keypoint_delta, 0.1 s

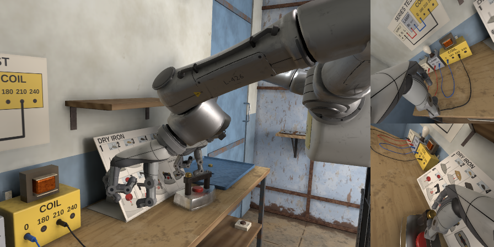R 22 328 1006, 0 100 1, -99 1 -12, 17, tips 16 28 122, 18 74 123, 7 47 80, -11 43 71. L -110 238 537, -16 99 -5, 98 16 -12, 19, tips 16 -26 122, 17 -75 123, 6 -47 80, -11 -43 71. Base. Camera 448, 0 13 99, 100 -3 0

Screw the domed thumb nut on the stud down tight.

R499502501494501501504501496t500500500i500500500m500500500r500500500 L500500499504502500495500501t499500500i499500500m500500500r500500500 B500500500
